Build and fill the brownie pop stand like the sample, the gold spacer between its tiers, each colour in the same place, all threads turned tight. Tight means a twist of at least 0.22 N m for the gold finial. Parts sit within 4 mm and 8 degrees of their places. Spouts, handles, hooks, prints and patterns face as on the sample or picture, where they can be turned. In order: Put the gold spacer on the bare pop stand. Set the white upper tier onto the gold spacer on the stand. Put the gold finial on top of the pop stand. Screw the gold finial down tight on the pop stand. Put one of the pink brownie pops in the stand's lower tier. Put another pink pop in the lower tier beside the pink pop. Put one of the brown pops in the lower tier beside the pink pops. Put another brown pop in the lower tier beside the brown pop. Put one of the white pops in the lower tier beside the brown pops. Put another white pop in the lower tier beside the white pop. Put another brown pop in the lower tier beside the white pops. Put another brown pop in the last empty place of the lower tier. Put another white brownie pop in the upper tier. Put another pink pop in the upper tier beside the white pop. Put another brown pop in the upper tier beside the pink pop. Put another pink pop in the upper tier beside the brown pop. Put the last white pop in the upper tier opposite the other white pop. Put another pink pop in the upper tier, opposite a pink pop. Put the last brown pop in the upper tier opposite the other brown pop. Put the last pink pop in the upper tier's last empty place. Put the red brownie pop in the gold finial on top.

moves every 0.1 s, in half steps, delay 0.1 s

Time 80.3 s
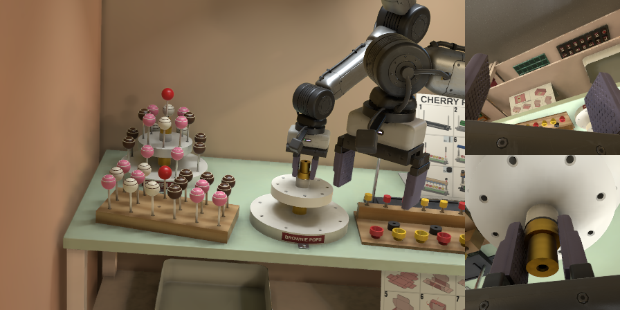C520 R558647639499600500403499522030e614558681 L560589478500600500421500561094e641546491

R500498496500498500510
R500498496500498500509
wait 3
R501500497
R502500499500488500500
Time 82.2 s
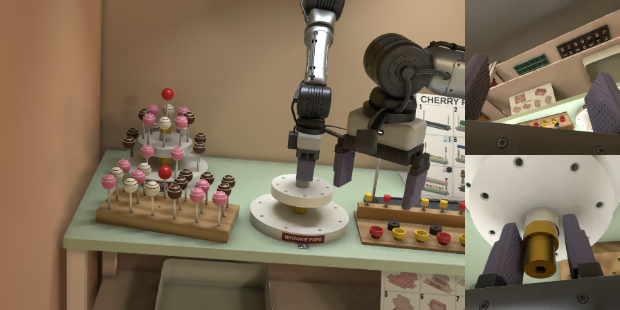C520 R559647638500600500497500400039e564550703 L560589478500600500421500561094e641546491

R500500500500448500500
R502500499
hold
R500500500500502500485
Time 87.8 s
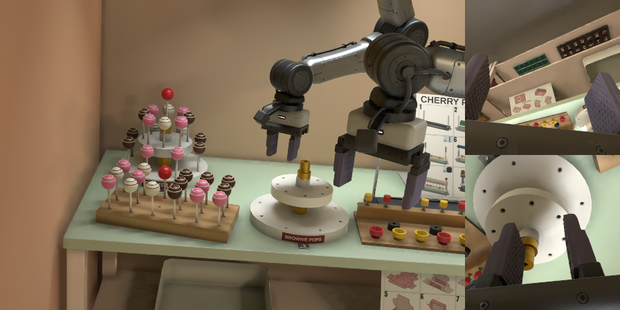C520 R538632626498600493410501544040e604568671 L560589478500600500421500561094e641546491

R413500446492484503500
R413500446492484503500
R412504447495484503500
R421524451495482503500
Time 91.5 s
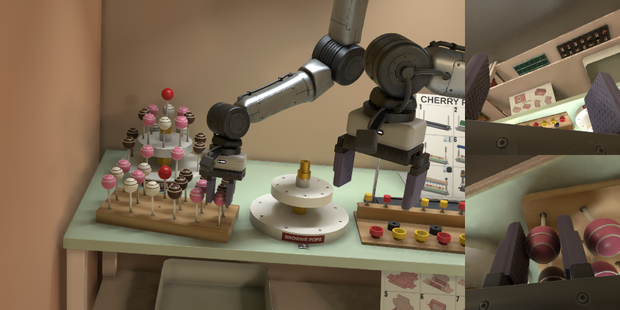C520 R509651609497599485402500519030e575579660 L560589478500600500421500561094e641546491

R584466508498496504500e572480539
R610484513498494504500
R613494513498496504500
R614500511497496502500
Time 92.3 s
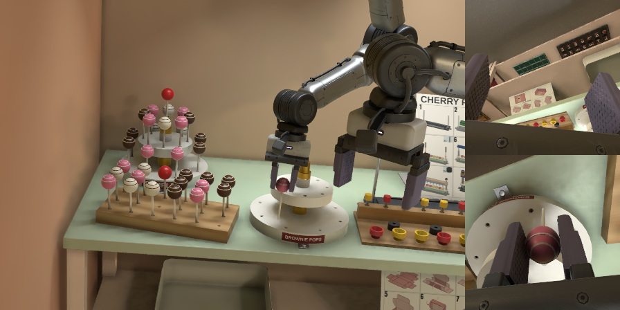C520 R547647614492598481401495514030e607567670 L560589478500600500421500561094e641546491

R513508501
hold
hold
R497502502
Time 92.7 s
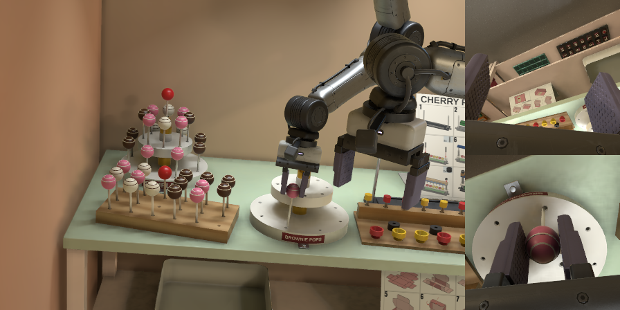C520 R549649614492598481401495514030e608567670 L560589478500600500421500561094e641546491

R494504502
R496504500
R498506501
R500512500
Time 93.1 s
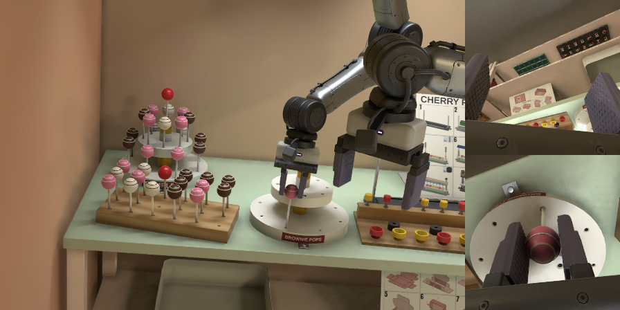C520 R549650614492598481401495514030e608567670 L560589478500600500421500561094e641546491

R500516500
R500516500
R500516500
R500516500
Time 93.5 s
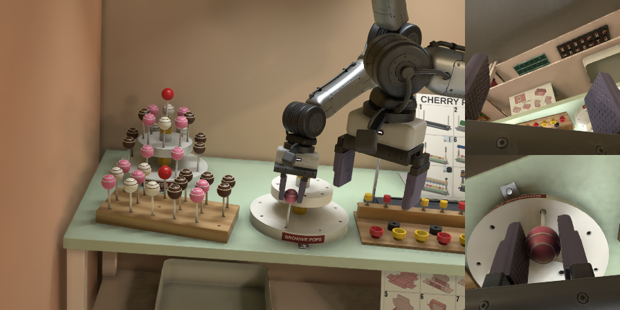C520 R549653614492598481401495514030e607568669 L560589478500600500421500561094e641546491

R499514498
R500508500
hold
hold
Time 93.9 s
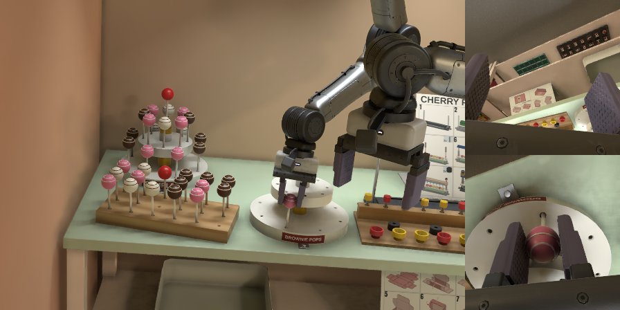C520 R548655614492598481401495514030e606569668 L560589478500600500421500561094e641546491

R500500500
R500500500500500500509
hold
hold
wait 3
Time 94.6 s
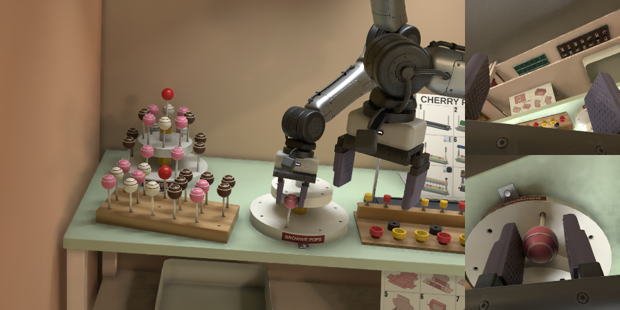C520 R548655614492598481401495514039e606569668 L560589478500600500421500561094e641546491

R500496500500498500500
R500474500500496500500
R497450499500492500500
R480442498502482499500e475494535
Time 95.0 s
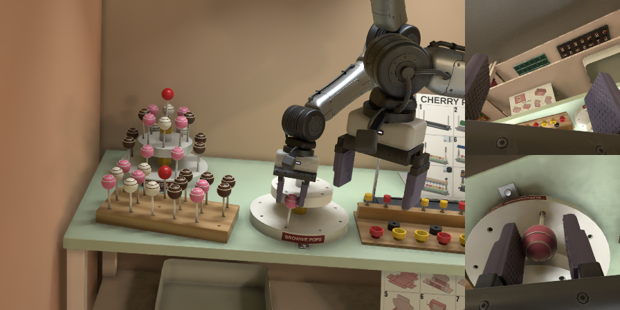C520 R548652614492598481401495512039e607567670 L560589478500600500421500561094e641546491

R457448496502470499500
R426466495501466497500
R409486491501466497500
R399498493502464496500
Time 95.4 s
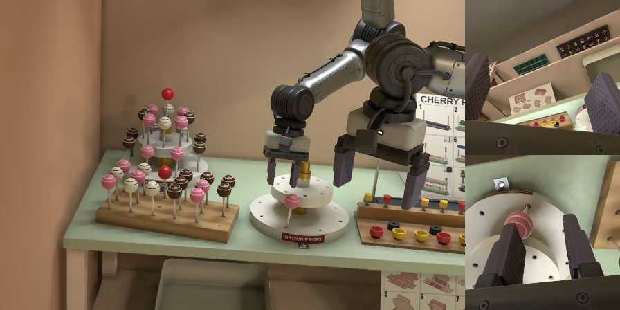C520 R538643613498598481400496491039e590570677 L560589478500600500421500561094e641546491

R399500493502464496500
R397498495502466499500
R399500493502466499500
R401502494502468499500e389496485
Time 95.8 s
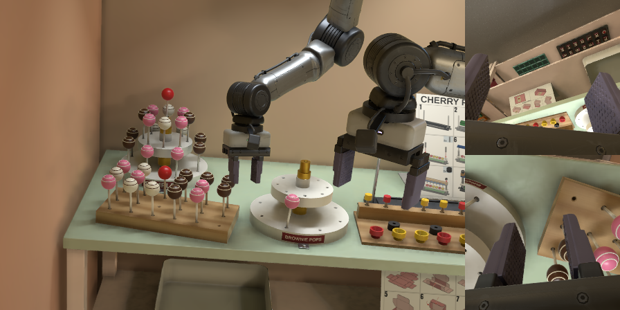C520 R519643612503598482405498469039e572572676 L560589478500600500421500561094e641546491

R406504494502470499500
R427510497502474499500
R454518498501478497500
R480516498501486497500
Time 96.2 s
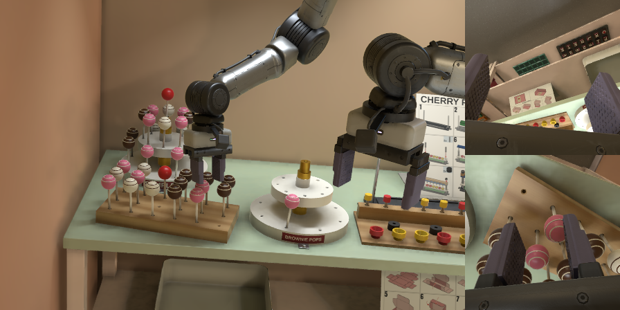C520 R500644611508599485414499449039e551571672 L560589478500600500421500561094e641546491

hold
hold
R501500502
hold
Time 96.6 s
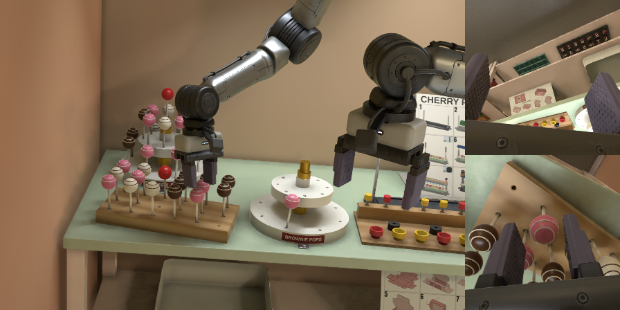C520 R498646611510598486417500444039e547571671 L560589478500600500421500561094e641546491

hold
R499520503
R499540506498500501500
R499546506
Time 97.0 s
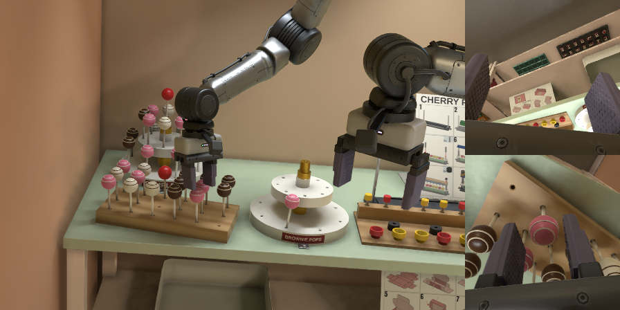C520 R497650611510598485417500444039e548572669 L560589478500600500421500561094e641546491

R498538504
R498522501
hold
hold
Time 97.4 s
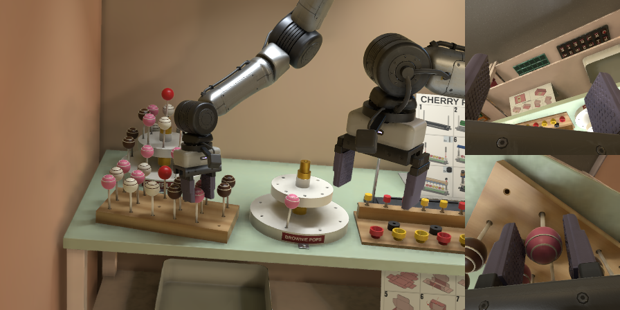C520 R497655612510598485417500444039e548573667 L560589478500600500421500561094e641546491

R500500500500500500494
hold
hold
hold
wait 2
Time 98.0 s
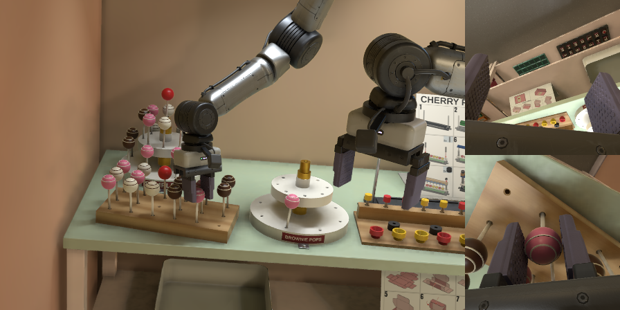C520 R497655612510598485417500444033e548573667 L560589478500600500421500561094e641546491

hold
hold
R500500500500500500497
hold
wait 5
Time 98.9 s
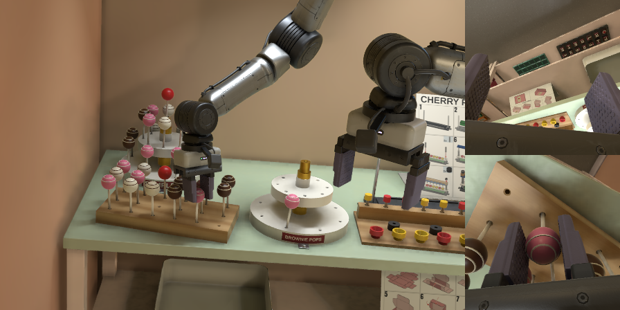C520 R497655612510598485417500444031e548573667 L560589478500600500421500561094e641546491

hold
R500474500
R498444501
R497416502
R500402500
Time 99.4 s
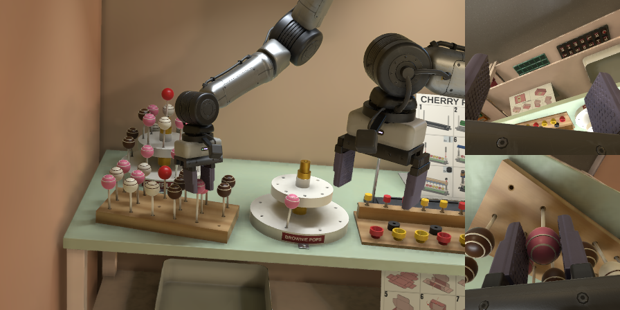C520 R497645612510598485417499444031e548570672 L560589478500600500421500561094e641546491

R516398499498498501500
R536406501e512476549
R568438502501498502500
R595470501501498502500
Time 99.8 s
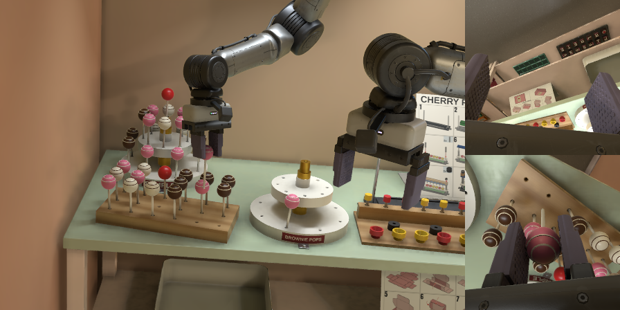C520 R504626612508599485418498443031e551566681 L560589478500600500421500561094e641546491

R614492501500498500500
R616498504498498501500
R612500505
R613502502501498502500
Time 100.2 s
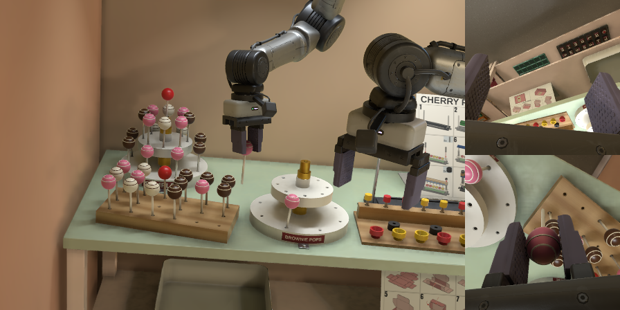C520 R527625613507599484419497442031e568565688 L560589478500600500421500561094e641546491

R613502502501498502500e577486520
R611500503e577480520
R612500505498498501500e580476518
R611504503e584476513
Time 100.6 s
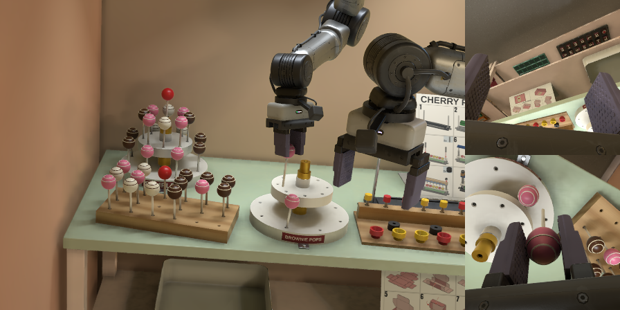C520 R551625613506599485419496441031e584561691 L560589478500600500421500561094e641546491

R604520503499498503500e579478504
R591540501e566484496
R559572500e536500486
R527594502500498500500e509516477
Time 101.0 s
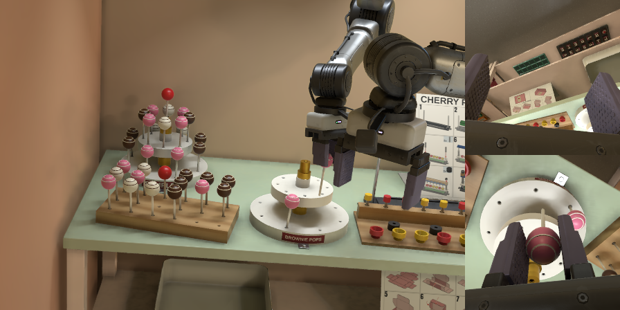C520 R569634614505599485420494440031e598558691 L560589478500600500421500561094e641546491

R506592501499498503500e493524474
R500574500
R498542501
hold
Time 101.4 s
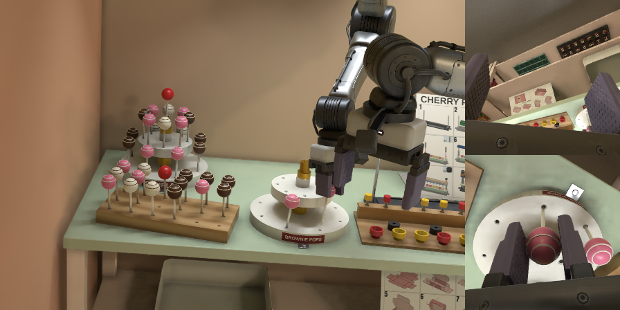C520 R570649614504599484421493439031e597562687 L560589478500600500421500561094e641546491

hold
R500500500
R500500500
R500502500
R498504501
R498508501
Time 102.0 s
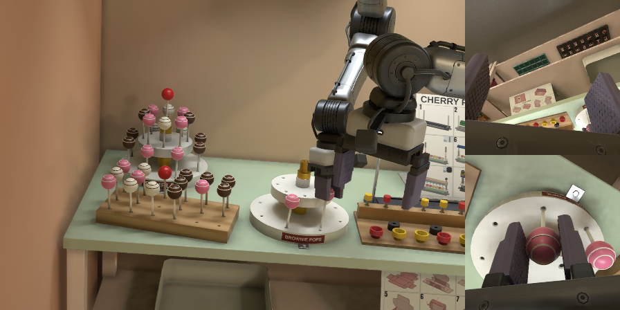C520 R570650614504599484421493440031e596562686 L560589478500600500421500561094e641546491

R497512499
R499516498
R500518500
R500518500
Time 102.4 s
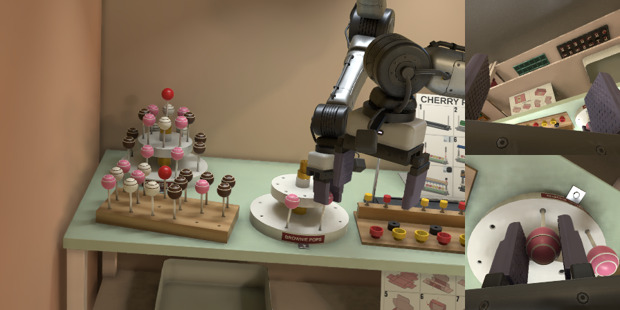C520 R570652614504599484421493439031e596563685 L560589478500600500421500561094e641546491

R498516501
R500512500
R500506500
R500502500
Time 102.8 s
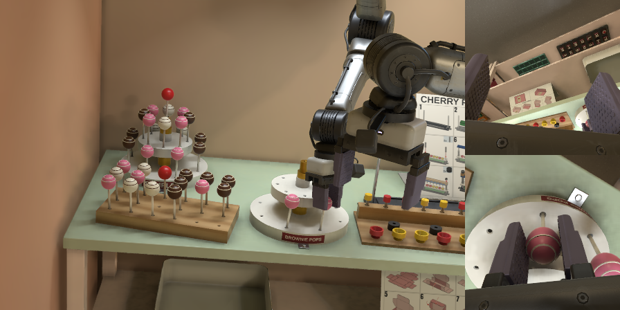C520 R570655614504599484421493439031e595564683 L560589478500600500421500561094e641546491

hold
hold
R500500500500500500509
hold
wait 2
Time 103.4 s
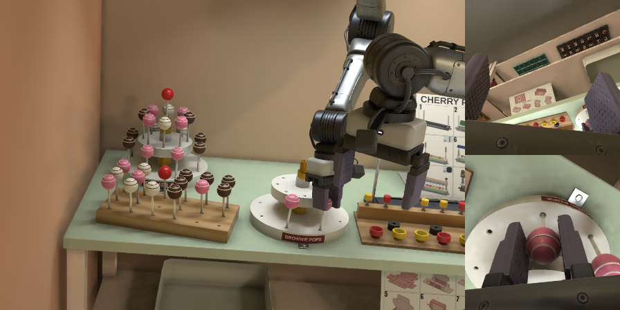C520 R569655614504599484421493439035e595564683 L560589478500600500421500561094e641546491

hold
hold
R500492500
R501468502
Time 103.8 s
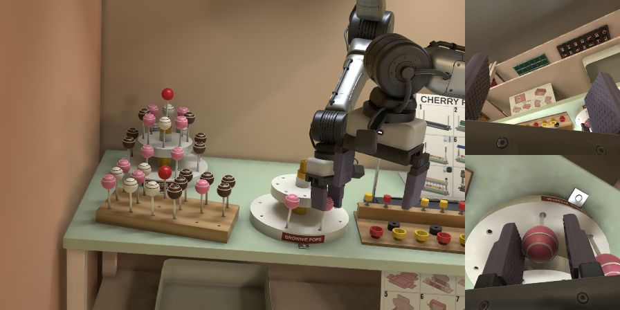C520 R569655614504599484421493439040e595564684 L560589478500600500421500561094e641546491

R490446504503500501500
R462440508506502501500e484490520
R432452508508504502500e459502514
R409474510508502502500
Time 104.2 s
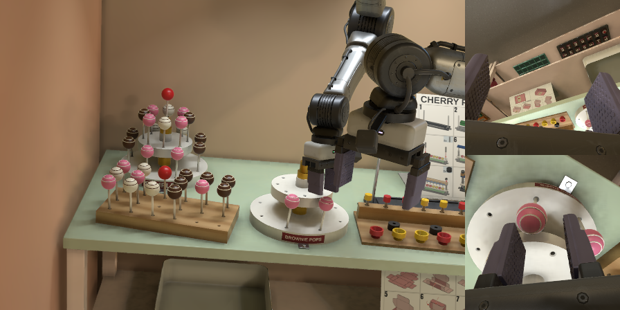C520 R562644615503599488420495440040e593562687 L560589478500600500421500561094e641546491

R402494510508502502500
R398502511508502502500
R398502511506504501500
R398502511506504501500e429512489
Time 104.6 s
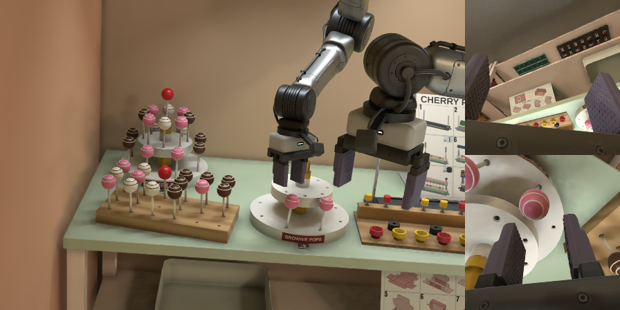C520 R541643617502600493419497442040e579566686 L560589478500600500421500561094e641546491

R399502510508502502500e428510487
R398502511507502503500e430508483
R405504511506502501500e437508483
R421510510506502501500e448508481
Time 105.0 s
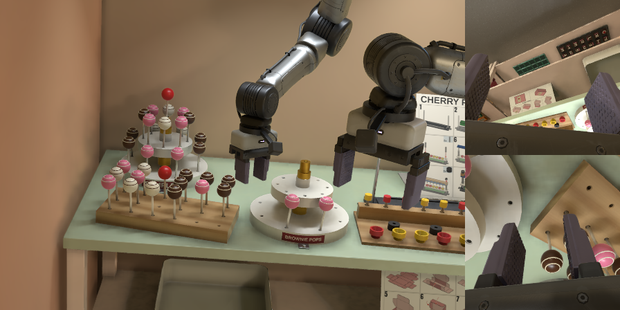C520 R521644620501600497418499443040e565568683 L560589478500600500421500561094e641546491

R444514505506502501500e462508481
R473510503
hold
hold
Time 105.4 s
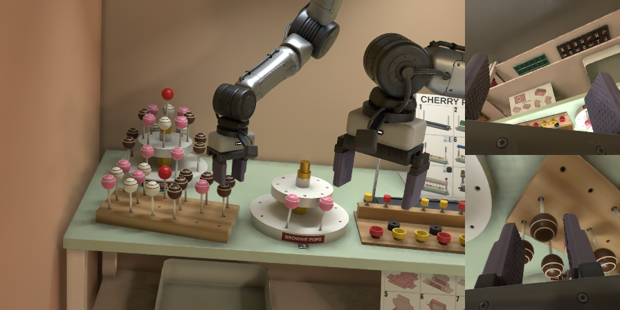C520 R513646620500600500417500444040e560569680 L560589478500600500421500561094e641546491

hold
R499520503
R498540508
R500548507
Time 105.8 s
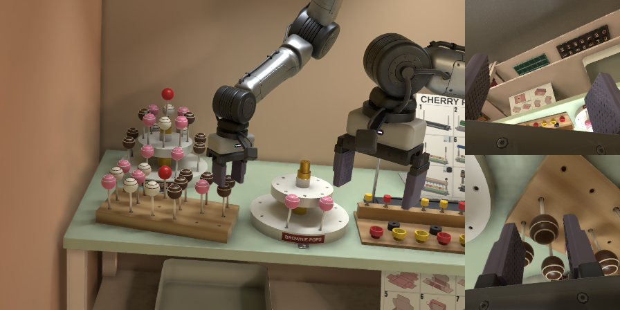C520 R513648621500600500417500444040e560569680 L560589478500600500421500561094e641546491

R499540506
R501524502497500499500
R500508500
R500500500500500500500
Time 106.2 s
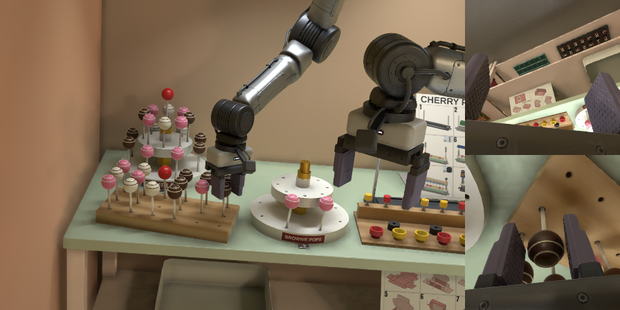C520 R513655622500600499417500444040e560571677 L560589478500600500421500561094e641546491

R500500500500500500494
R499500498500500500500
R500500500
hold
hold
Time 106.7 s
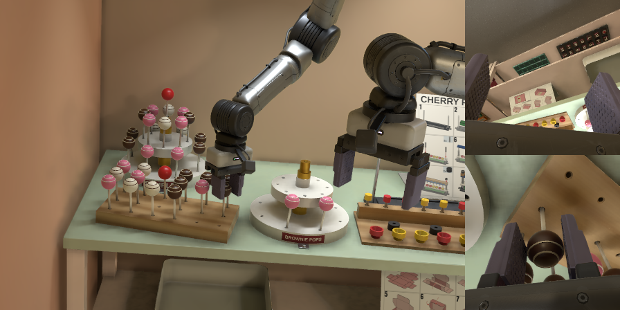C520 R513655622500600499417500444034e560571677 L560589478500600500421500561094e641546491

hold
R500500500500500500496
hold
hold
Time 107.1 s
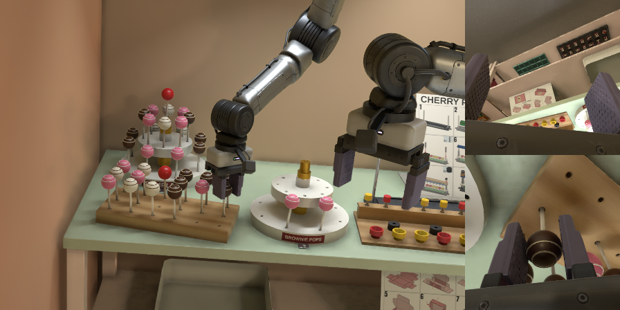C520 R513655622500600499417500444031e560571677 L560589478500600500421500561094e641546491

hold
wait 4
R500472500
R500442500
R501416502501498502500e497474540
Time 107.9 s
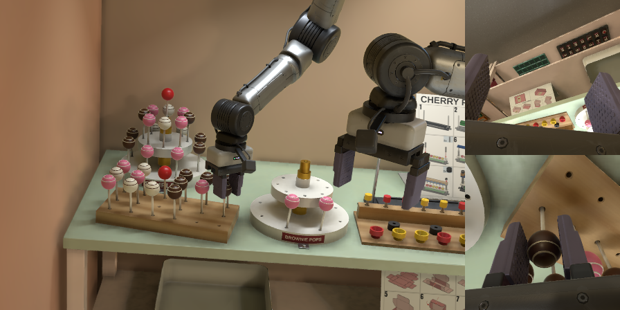C520 R513652621500600499417500444030e560569679 L560589478500600500421500561094e641546491

R511406502501494502500
R540414503501494502500
R575438507498494501500
R602466508498494501500
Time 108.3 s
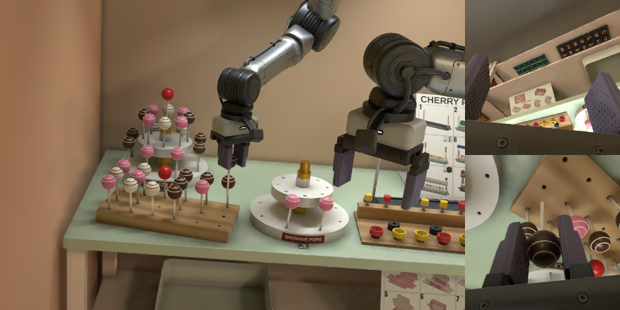C520 R518634622499600499419499441030e564564689 L560589478500600500421500561094e641546491

R611486510500494500500
R614496508501494502500e571478526
R614496508501494502500
R612494509498494501500
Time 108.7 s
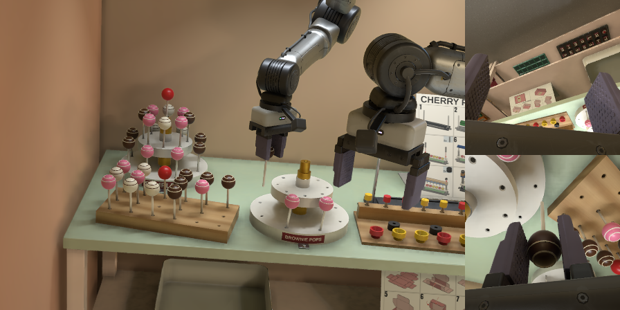C520 R538631624498600499422498438030e576560693 L560589478500600500421500561094e641546491

R614494508498494501500
R615496510501494502500e578468514
R612498509501494502500e574466512
R610504508498494501500e572464509
